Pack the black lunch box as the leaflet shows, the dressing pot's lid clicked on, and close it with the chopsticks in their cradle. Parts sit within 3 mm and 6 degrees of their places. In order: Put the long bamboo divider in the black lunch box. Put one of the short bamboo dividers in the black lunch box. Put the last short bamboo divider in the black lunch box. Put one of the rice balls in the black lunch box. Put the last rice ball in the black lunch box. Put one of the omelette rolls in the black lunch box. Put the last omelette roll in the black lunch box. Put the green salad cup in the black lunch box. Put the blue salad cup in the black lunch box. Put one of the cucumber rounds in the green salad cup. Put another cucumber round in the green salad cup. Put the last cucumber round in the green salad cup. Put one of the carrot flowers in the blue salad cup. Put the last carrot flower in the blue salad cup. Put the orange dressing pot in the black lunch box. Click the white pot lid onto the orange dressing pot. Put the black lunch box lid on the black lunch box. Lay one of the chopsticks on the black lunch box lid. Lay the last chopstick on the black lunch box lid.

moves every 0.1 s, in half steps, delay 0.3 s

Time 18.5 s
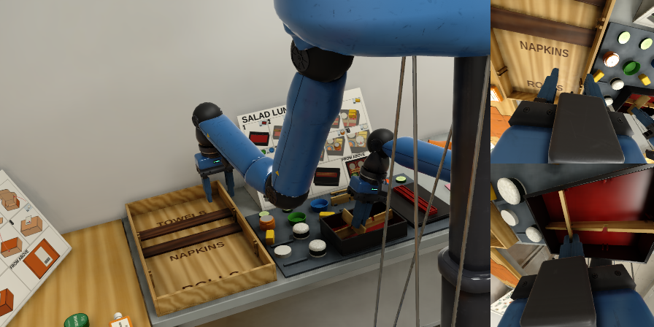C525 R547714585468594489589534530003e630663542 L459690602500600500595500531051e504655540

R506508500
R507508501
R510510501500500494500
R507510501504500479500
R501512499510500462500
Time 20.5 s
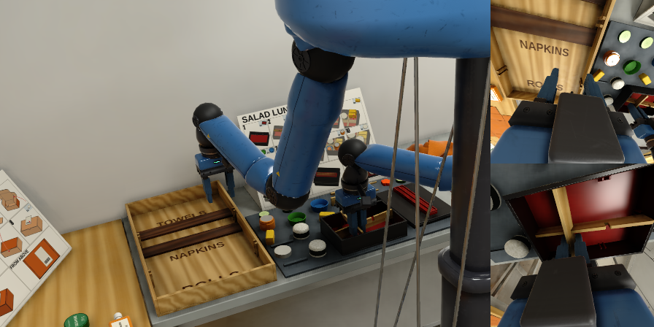C525 R547718585501600501595499532013e618663549 L459691601500600500595500531051e504655540

hold
hold
hold
R499500501
hold
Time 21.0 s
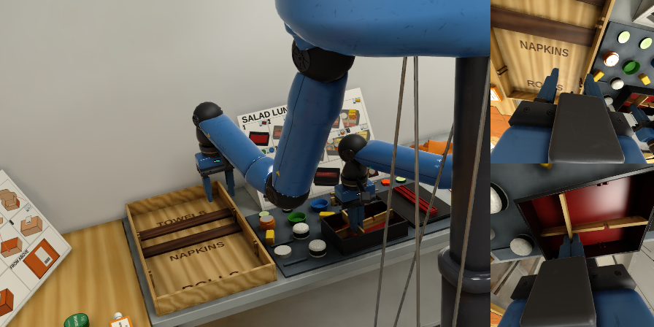C525 R547716586500600501595500532005e618662549 L459690601500600500595500531051e504655540

hold
hold
hold
R500494500
R500488500 L503502500500502500467
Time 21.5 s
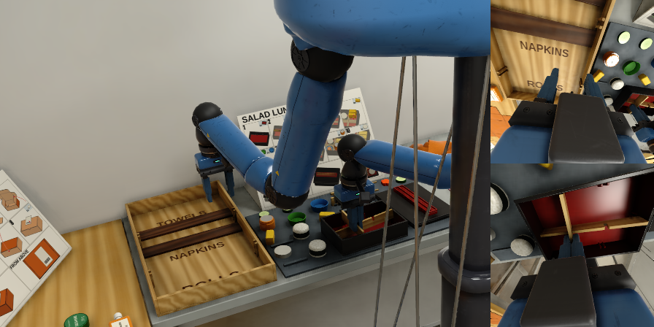C525 R547716586500600501595500532005e618662549 L459690601500600500595500531051e504655540

R500480500 L527506499500512500500
R500468500 L557510498500524500500
R507452501 L586514496500536500500
R518444507 L610518495500544500500
R551460520499500499500 L619520495500548500500
